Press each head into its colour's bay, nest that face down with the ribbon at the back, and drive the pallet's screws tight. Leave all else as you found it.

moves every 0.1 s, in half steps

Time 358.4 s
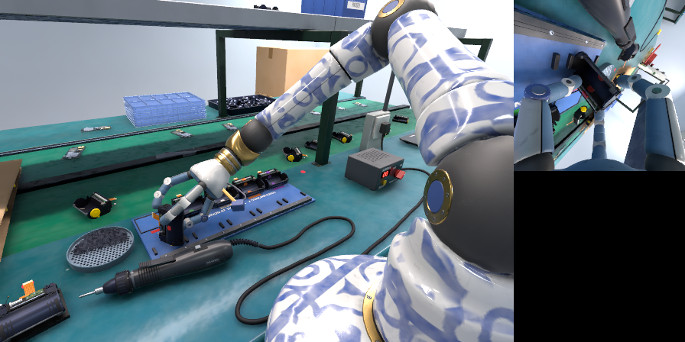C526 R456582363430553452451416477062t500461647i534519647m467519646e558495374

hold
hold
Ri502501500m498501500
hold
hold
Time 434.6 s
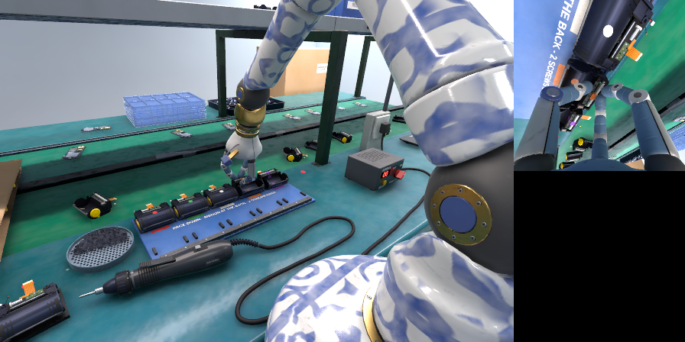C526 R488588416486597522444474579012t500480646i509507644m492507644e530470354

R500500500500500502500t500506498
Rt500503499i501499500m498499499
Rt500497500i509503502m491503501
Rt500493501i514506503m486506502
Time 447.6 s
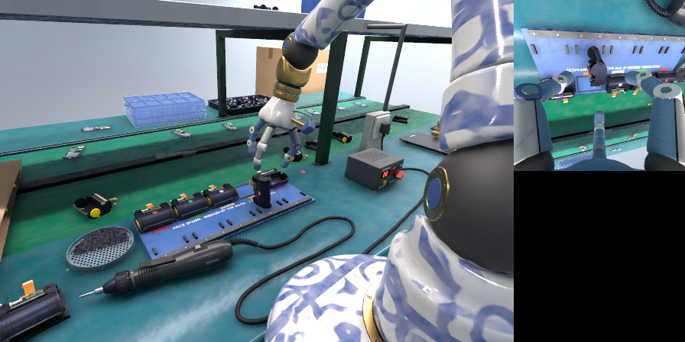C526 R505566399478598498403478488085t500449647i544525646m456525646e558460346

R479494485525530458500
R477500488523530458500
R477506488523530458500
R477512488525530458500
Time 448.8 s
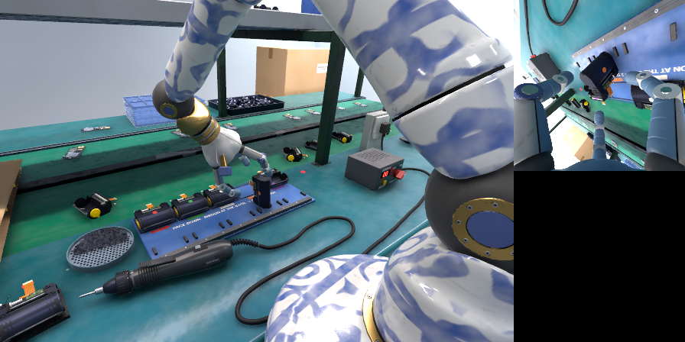C526 R496575394557576531420541544085t500449647i544525646m456525646e508469340

R500502498
R500500500500500500500
hold
hold
hold
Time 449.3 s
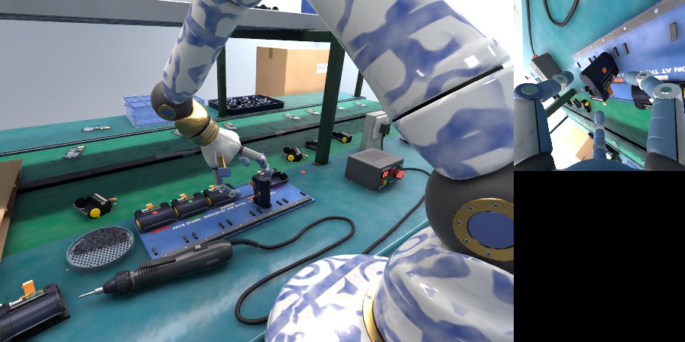C526 R496575394557576531421542545085t500449647i544525646m456525646e508470340

R504512500503500490500t500502500i498499500m502499500
R506524500507498481500t500505500i493496500m507496500
R506528500507498479500t500501500i498499500m502499500
R510524499507498481500t500505500i494497500m506497500
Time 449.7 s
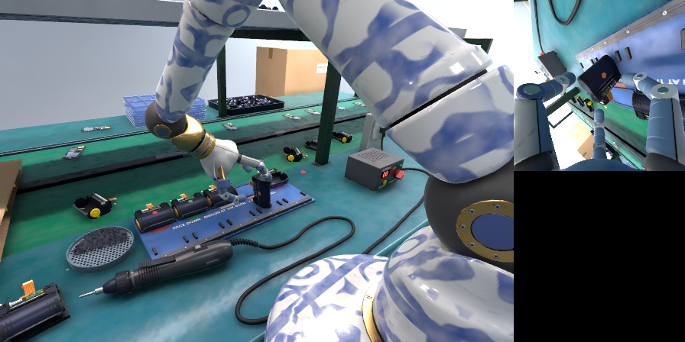C526 R498579394565568534426549546078t500452647i540523646m460523647e502475341

R512520503t500499500i502501500m499501500
R510516505
Rt500498500
R504502502m498501500
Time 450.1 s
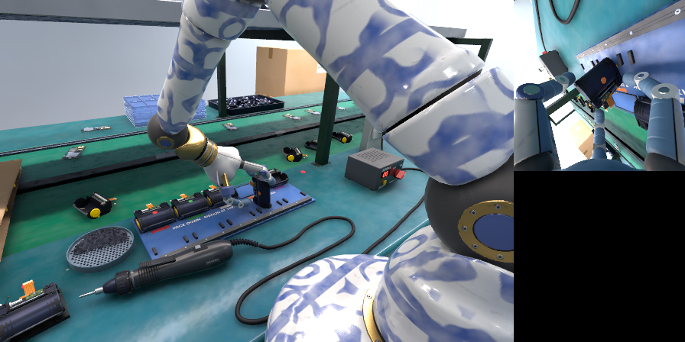C526 R500582395567565535427551546079t500452647i541524646m459524647e500478342

hold
hold
R500500500t500503500i498499500m502498500
R500502500t500508500i493496500m507495500
R502502500500500498500t500501500i498499500m502499500
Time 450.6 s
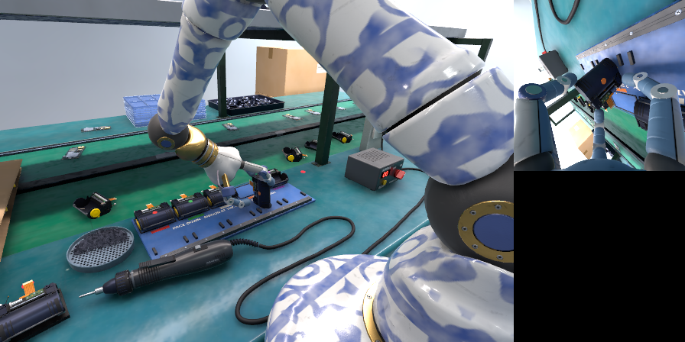C526 R500582395567565535427550546072t500456647i538522646m462522647e500478342

Rt500505499i493496499m507496499
Rt500506499i492496499m508496499
hold
Rt500507499i494497499m507495499
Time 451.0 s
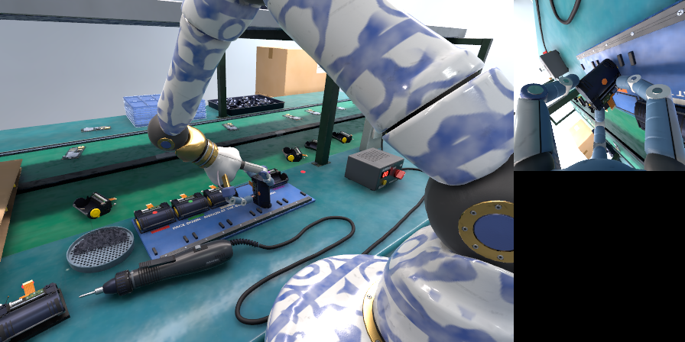C526 R500582395568565535427551546063t500458646i531518646m465521646e500478342

Rt500507499i496498499m507494499
hold
Ri499499500
hold
Rt500506499
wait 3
R498490506497500508500
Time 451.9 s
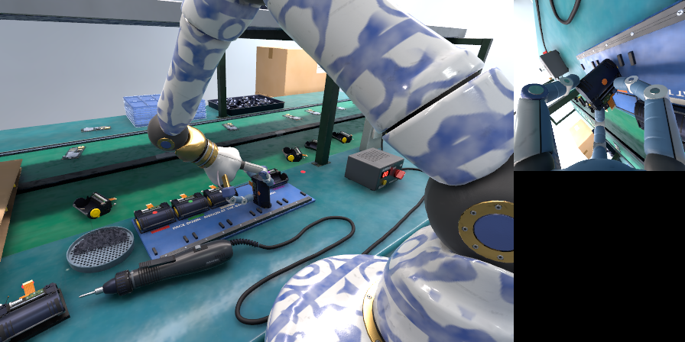C526 R500582395567565535427551546061t500459646i528516645m465521646e500478342

R499480514491502515500
R499480520488502523500m506493498e549472517
R498486524484502529500m505492498
R498488528484502531500
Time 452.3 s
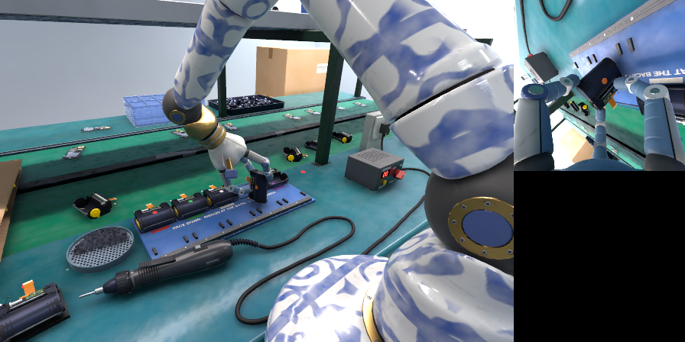C526 R499579399555579527420541542060t500459646i528516645m466522646e509473345

R498490528484502531500m504492499
R498492528484502531500
R500492528482502533500
R500496528482502533500
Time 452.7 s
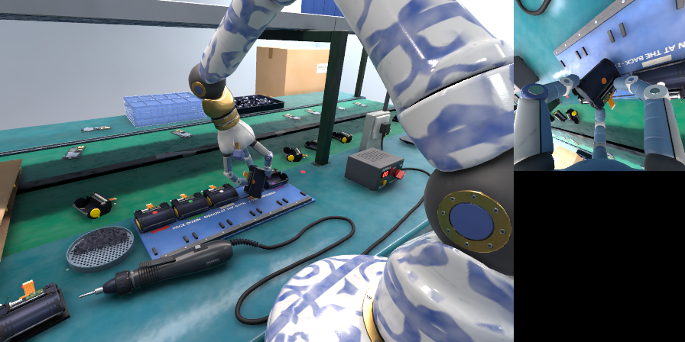C526 R498578405536592516412527540061t500459646i528516645m465522647e519470349

R502498528482502533500m505492498
R502500528484502531500
R502502528484502531500
R502506528482500531500
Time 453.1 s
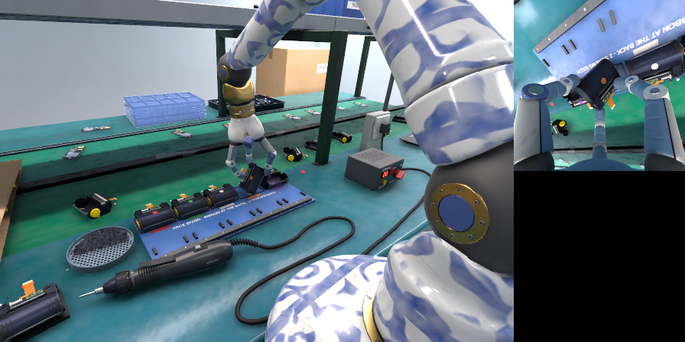C526 R497578410514599503409512539061t500459646i528516645m465521646e530470354

R502510526482500531500
R504512522482500533500
R505514518482500531500
R507516514480502531500
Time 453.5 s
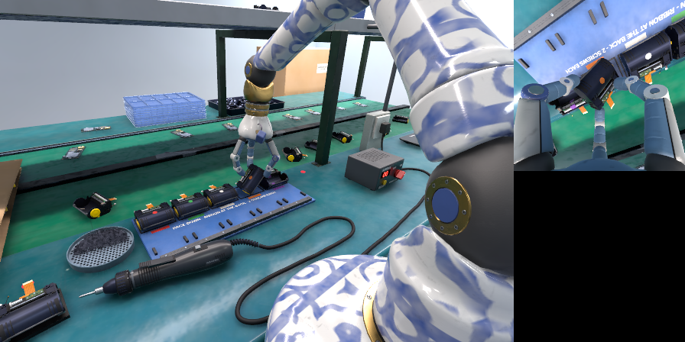C526 R497580414492599490408496538058t500461646i528516645m466519646e541476362

R507518510480502529500t500506499m505492499
R507520508480500529500t500506500i497498500m507498500
R506520506480500529500t500499501i504502502m499504502
R506520504482500527500
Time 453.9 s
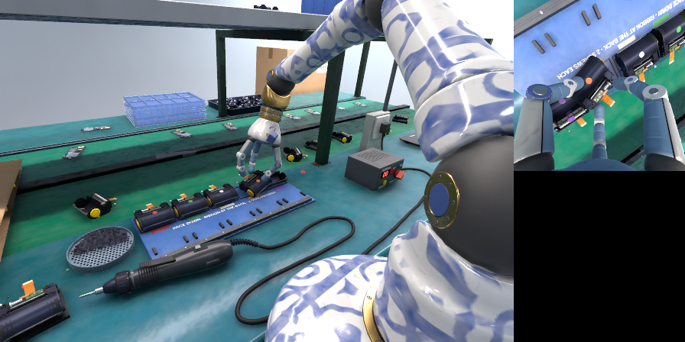C526 R498583415471593476410483541052t500465646i529517646m471517646e552485369

R504520504486500523500t500497501m495503501
R502518504491500517500t500498501i502501500
R500514502495500510500
hold
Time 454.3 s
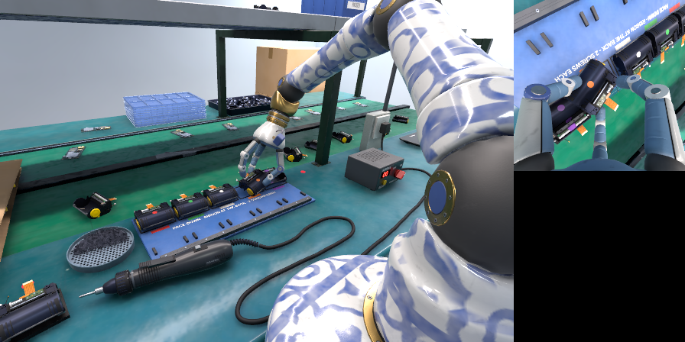C526 R498585416462588470412477542060t500462646i532518647m468521647e557491372

R498510500498500502500t500500501m500497500
hold
Rt500501501m500496500
R500504498t500503500m501495500
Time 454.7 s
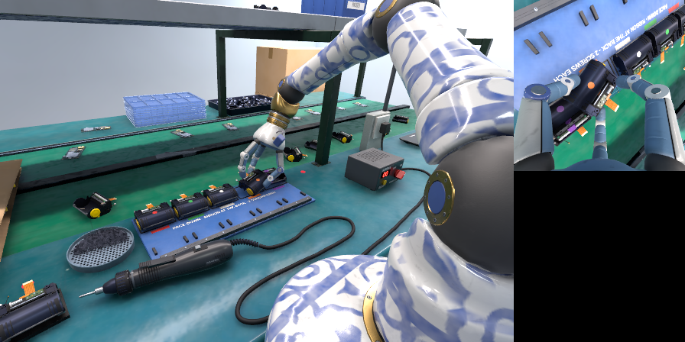C526 R498585416462587470413476542062t500460648i532518647m467521647e557492373

Rt500504500
Rt500505499m501494500
Rm501493500
R500502500t500506499
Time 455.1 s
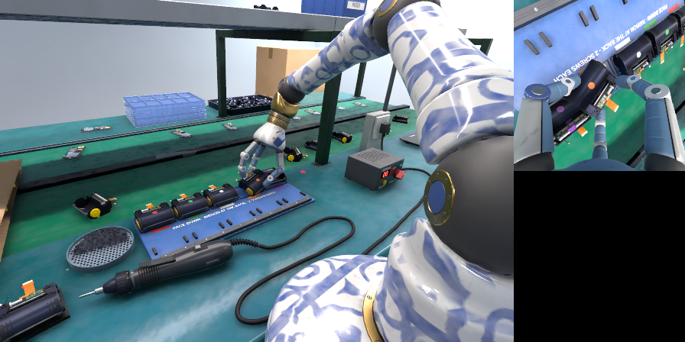C526 R498585416461587470413476542061t500460647i532518647m467521647e558492373

R500498500t500506499m502492499
R500492500
R500484498t500507499m503492499
R500478498t500507498m505492498
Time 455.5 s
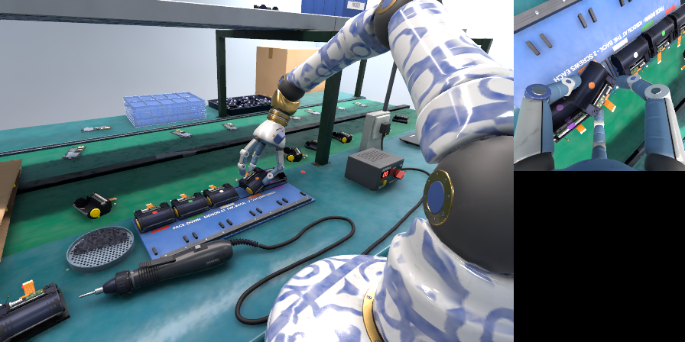C526 R498583416462587470413476542062t500461647i532518647m464520647e558491372

R500476500t500507498
R500480500t500507498m507492498
R500486500t500507498m508492498
Rt500508498m509492498
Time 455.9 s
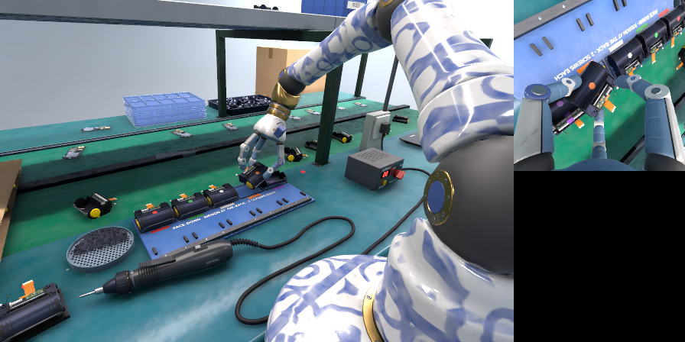C526 R498580416462587470413476542062t500462647i532518647m464520647e558489371

Rm510491497
hold
R498500498m511490497
R494502496494508502500t500508498m511490497
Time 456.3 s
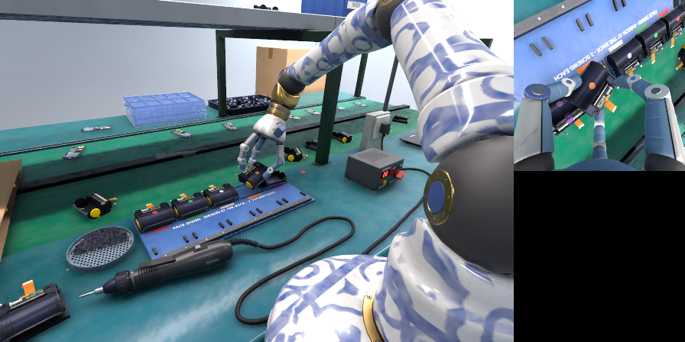C526 R498580416461587470413476543061t500462647i532518647m465520647e557489371

R488504495488516503500m511490497
R486504495486520505500t500509498m512489496
R484504495488520505500
R488506495490518503500m512488496
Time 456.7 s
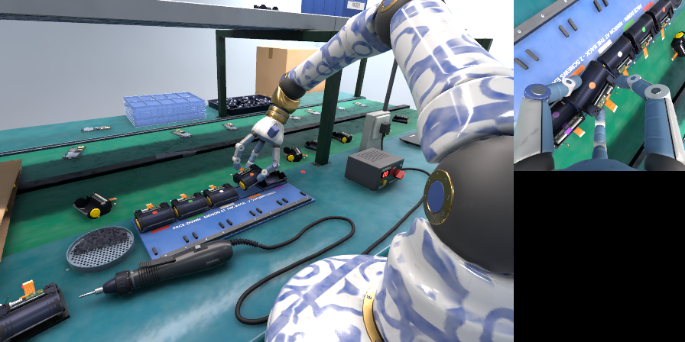C526 R494581415455583468420479557060t500462647i532518647m466521647e558490372

R490510495492512503500
R496512496494506502500t500510498m512487496
R498512500
R500508500
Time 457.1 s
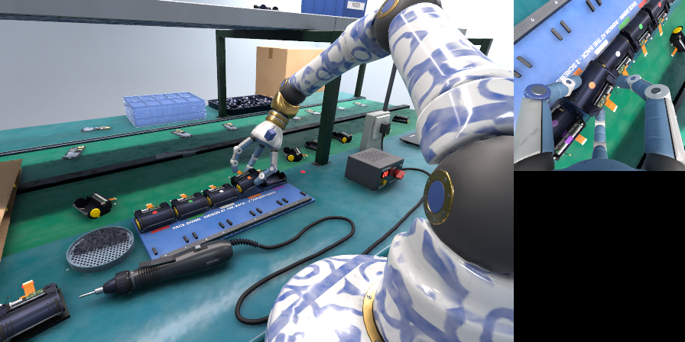C526 R493583414452581467423480561060t500462647i532518647m467521647e558492373

Rm512486496
Rt500511498
Rm513486496
Rm513485496
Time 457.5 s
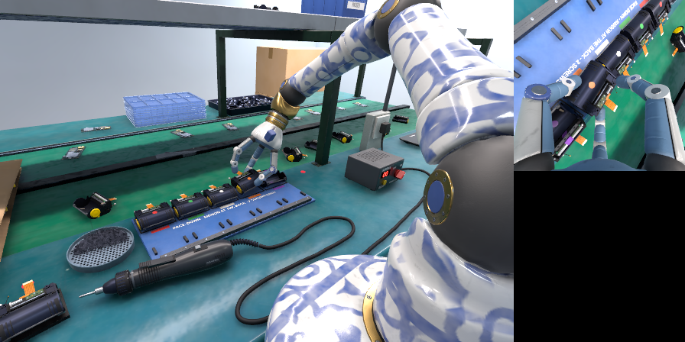C526 R493583414452581467423480561060t500461647i532518647m467520647e558492373

Rt500512497
hold
Rt500513497m512485495
R500500502500502500500m513484495
R500506504498506494500t500514497
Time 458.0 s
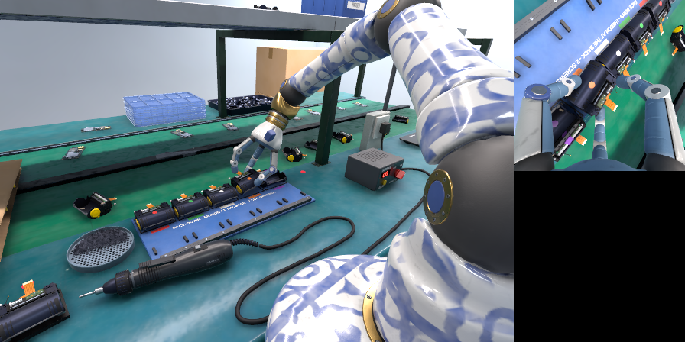C526 R493583414452582467424480561060t500461647i532518647m467520647e558492373

R500514506493508490500t500514496
R498516506493508490500m513483494
R500514506494508494500t500514496
R500512502498504496500t500514496
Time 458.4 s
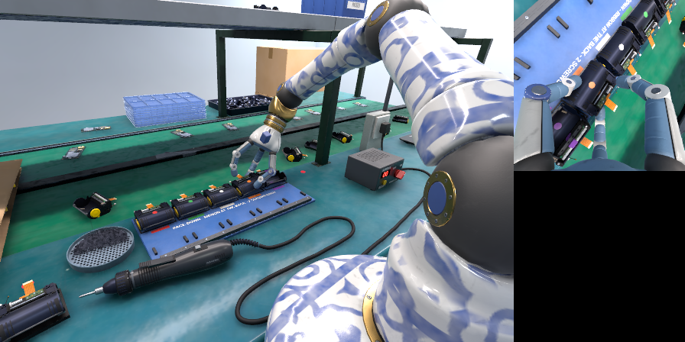C526 R494587415455583466426488567060t500462647i532518647m467520647e555495374

R500510500
R500506500500500500500t500515496m513482494
hold
R500500500
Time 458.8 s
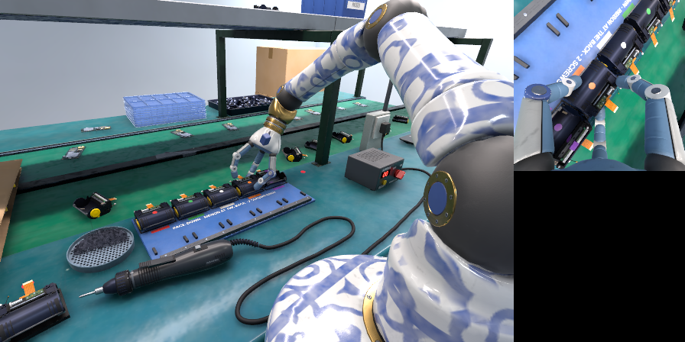C526 R494588415456583466426488566060t500462647i532518647m467520647e555496374

Rt500515496m514481493
Rt500512496i503502500m511483494
Rt500506497i508505500m505485495
Rt500504497m504486495
Rt500503498m504488496
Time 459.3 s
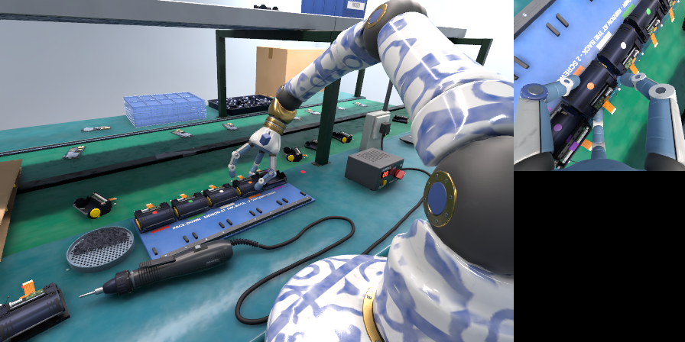C526 R493588415456583466426488566067t500459646i538522647m464517645e555496374

Rt500504499m504491497
Rt500504499m504492498
Rt500503499m503493498
Rt500503500m502494499
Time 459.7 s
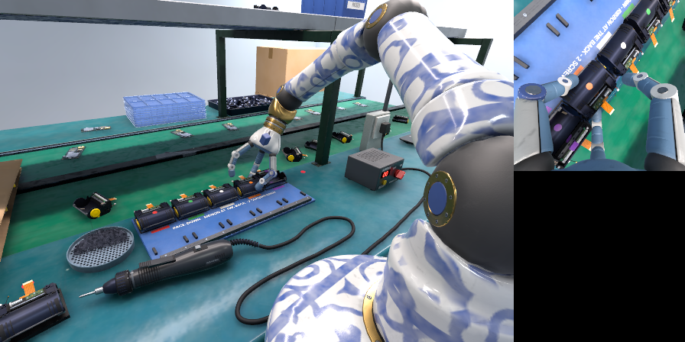C526 R493588415456583466426488566070t500457645i540523647m463515645e555496374

Rt500502500m502495499
Rm501496500
Rt500502500m502500500
Rt500501501m501501501
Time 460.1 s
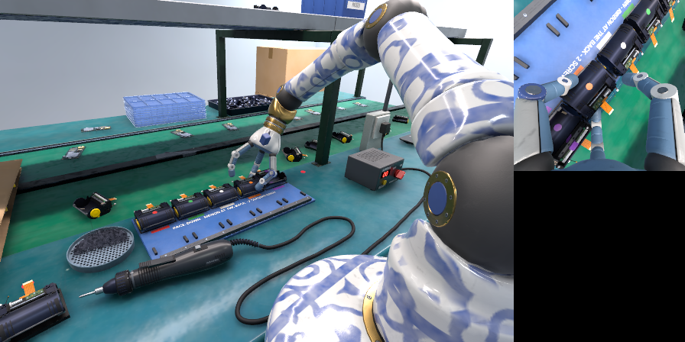C526 R494588415456583466426488566071t500457646i540523647m462515645e555496374

Rm501503501
Rt500500501m500501501
Rm500502500
Rt500499500m499504500
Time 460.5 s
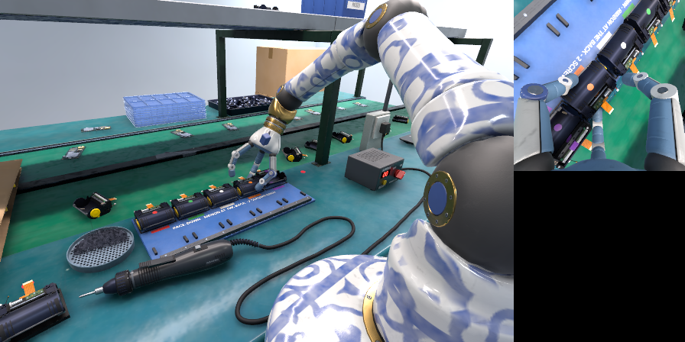C526 R494588415456583466426488566072t500457647i540523647m462518646e555496374

Rt500499500m499505500
Rt500498499m498504500
hold
Rt500498500
hold
R500498500
hold
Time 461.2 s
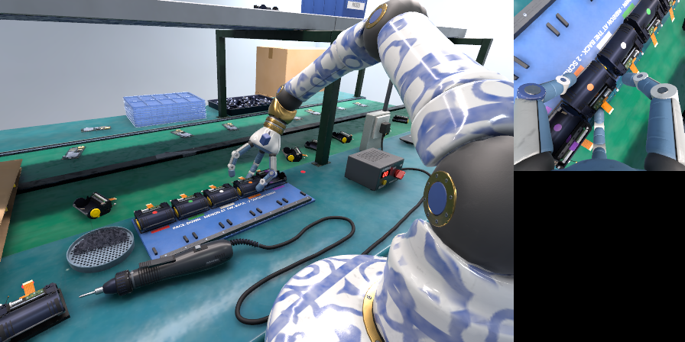C526 R494588415456583466426488566076t500454647i540523647m460523646e555496374

R500496500
hold
hold
hold
hold
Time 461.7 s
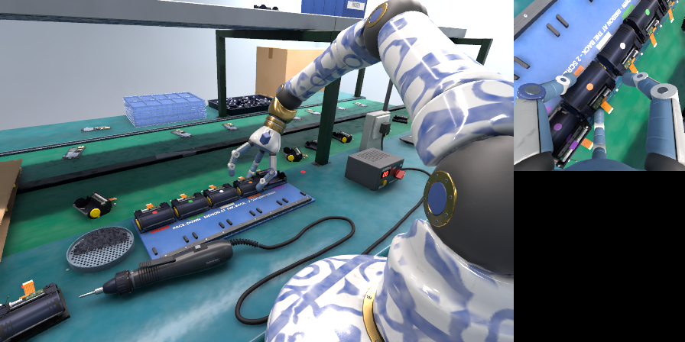C526 R494587415456583466426488566076t500454647i540523647m460523646e555495374

R506500498508492503500t500498500i502501500m498501500
R510500495515484507500
R512500495517482509500
R512502497517484507500e526492494
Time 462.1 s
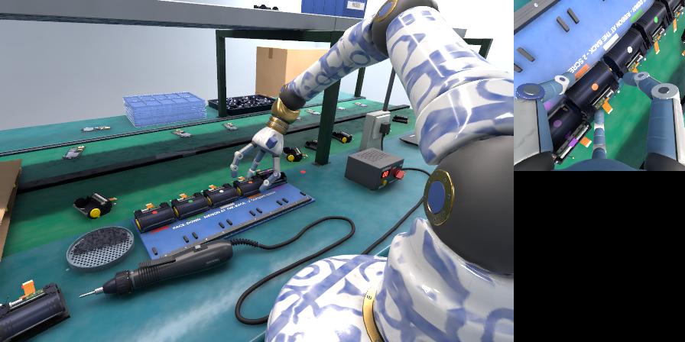C526 R495588415455584469421478557080t500452647i541524647m459523646e558494373

R508502497512488505500
R506500498508492503500
hold
hold
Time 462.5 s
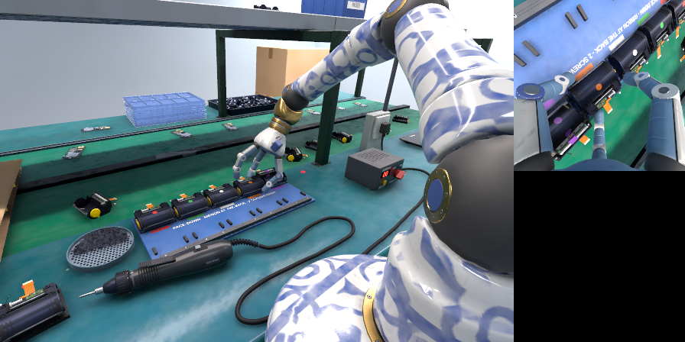C526 R496588414454584472419474552080t500452647i541524647m458523646e561493372

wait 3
Rt500506500i495497500m505498500
R500502500498500500500t500511500i491495500m509495500
Rt500503500i496497500m504498500
Rt500501500i499499500
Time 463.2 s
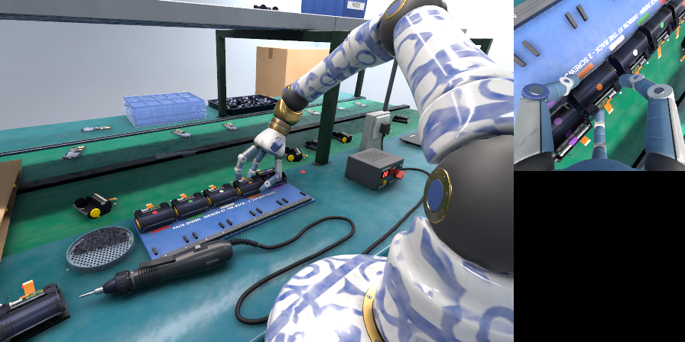C526 R496588414454584471419474552067t500459647i535520647m464521646e561493373

Ri497498500
Rt500505499i496498499m504497499
Rt500508499i492495499m508495499
hold
Rt500507499i495497499m508495499
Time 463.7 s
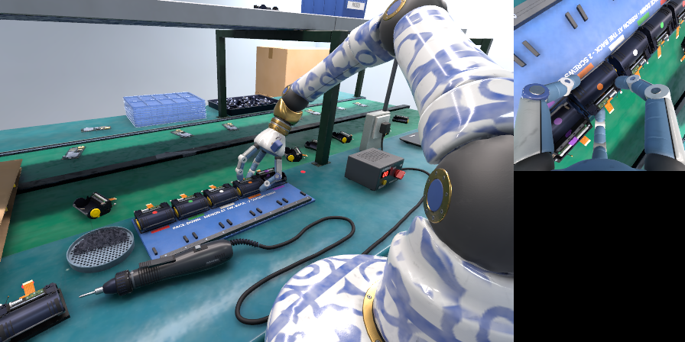C526 R496588414454584471419474552060t500460647i530517646m466522646e561493373

Rm506493499
Ri498499499
Rt500507499i497499500m506492499
R500498500i498499500
R500494500t500502500i505503502m501497500
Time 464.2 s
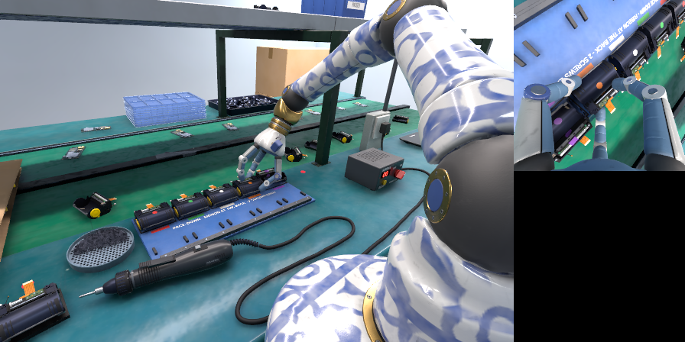C526 R496588414454584471419474552056t500462647i526515645m467522647e561493373

R498490500500498500500m501496500
R496494500498494500500t500502500m501496500
R494498502498492498500m502496500
R496502502498494498500t500503500m503495500
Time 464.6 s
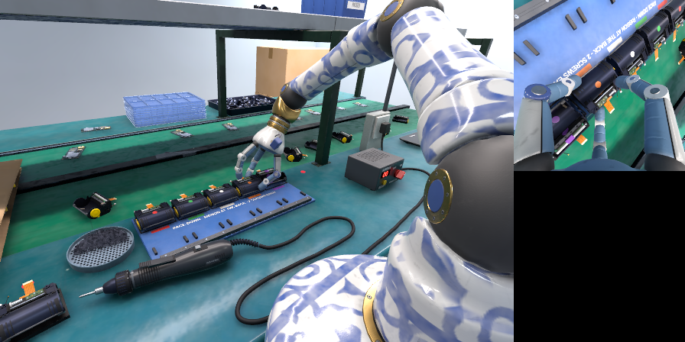C526 R496587415456584468417475550060t500461647i531518647m466520647e559494373

R496500500498496498500
Rt500504499m504495499
R498500500
Rm505495498
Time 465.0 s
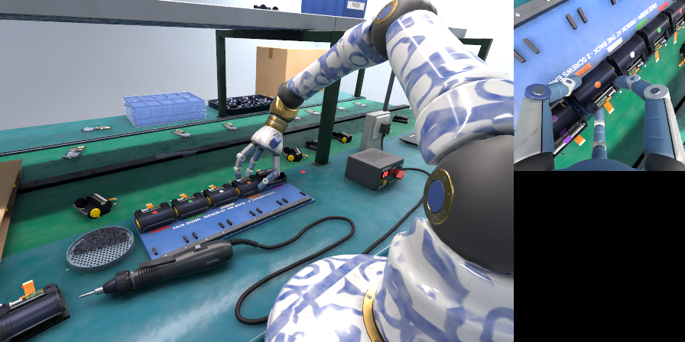C526 R495587415457584467416476548060t500461647i531518647m465520647e558495374

Rt500505499m505495498
Rm506495498
hold
hold
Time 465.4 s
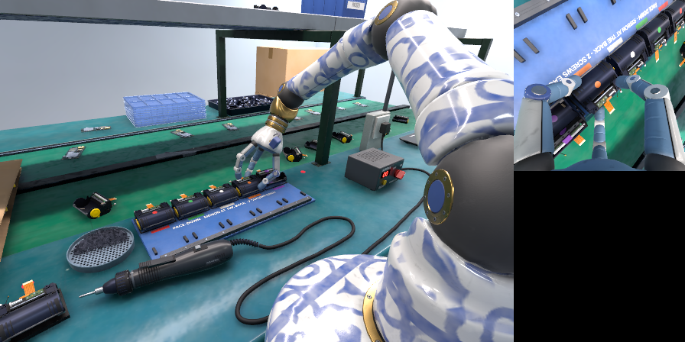C526 R495587415457584467416476548060t500461647i531518647m467520647e558495374

R498500500494498496500t500506499
R496500502489498493500m506494499
R496502504491498493500
R496500502494498494500
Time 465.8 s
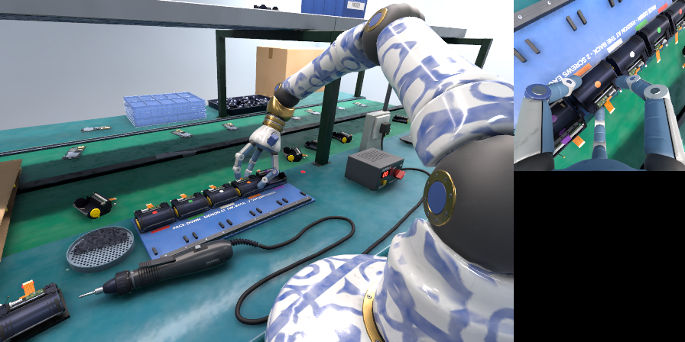C526 R495587415461584462414482548059t500462647i531518647m467520647e555498375

R498502500t500506498m507493498
R498504500t500507498
Rm507492498
hold
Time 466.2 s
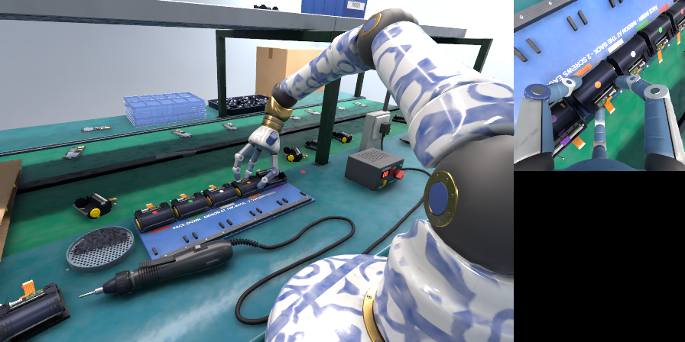C526 R495588415462584460414484548059t500462646i531518647m467520647e553499376

hold
Rt500500499i506503500m502495498
Rt500496500i509505500m498497499
Rt500495500m497498499
R500500500t500496500m496500500
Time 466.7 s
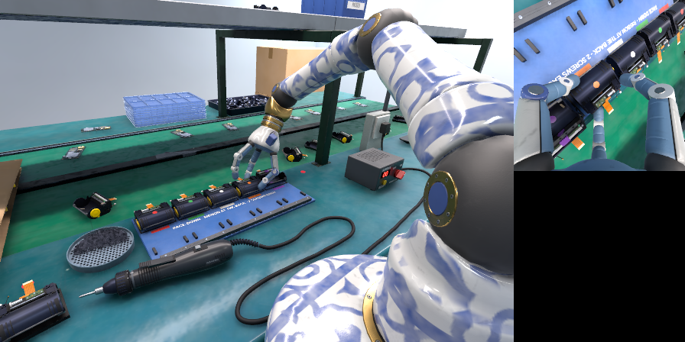C526 R494588415462584460414483548068t500458646i538522647m465518646e553499376

Rt500496500
Rm497503500
Rm497504500
hold
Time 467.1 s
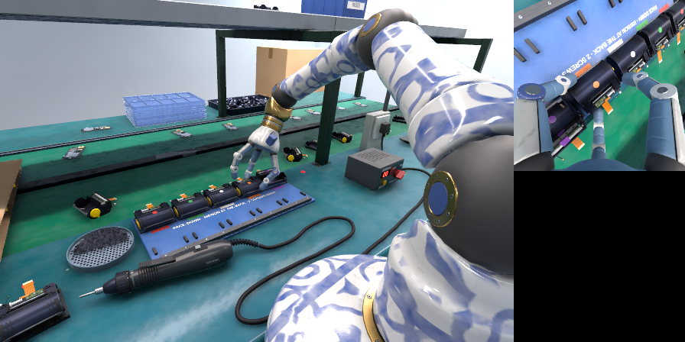C526 R495588415462584460414483548075t500454646i540523647m461521646e553499376

Rm499503501
R500498500
hold
R500496500
hold
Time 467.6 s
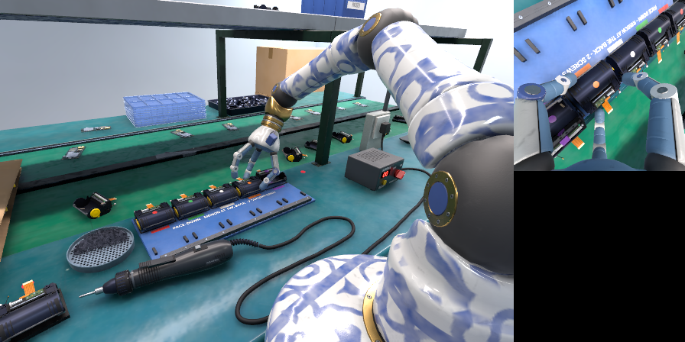C526 R495587415462584460414483548076t500454646i540523647m460523647e554499376

hold
hold
hold
R509484507t500495500i504503500m496502500
R513468513500496496500
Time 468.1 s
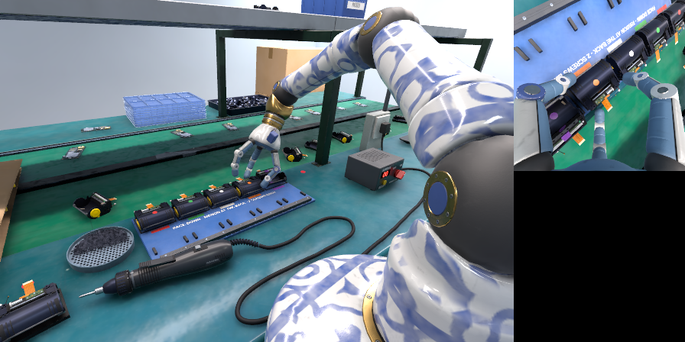C526 R496585416462584460414484548080t500452646i542524647m459524647e554499376

R513460513507486485500
R507462508514474475500
R502466504518466469500
R500472502518464465500
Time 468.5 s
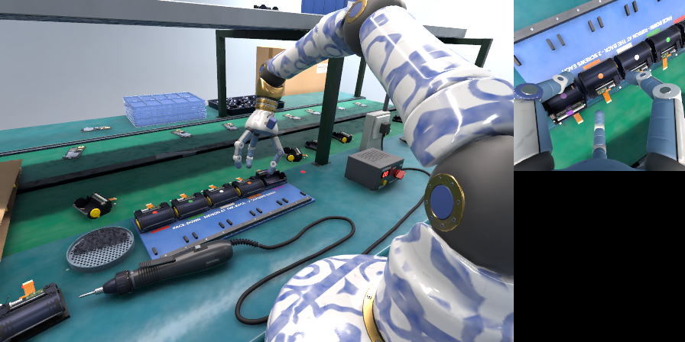C526 R498578418485592464404496529085t500450646i544526647m457525647e546494374

R498478502520464465500
R498482500520464465500
R500486500518464465500
R500492500518464465500
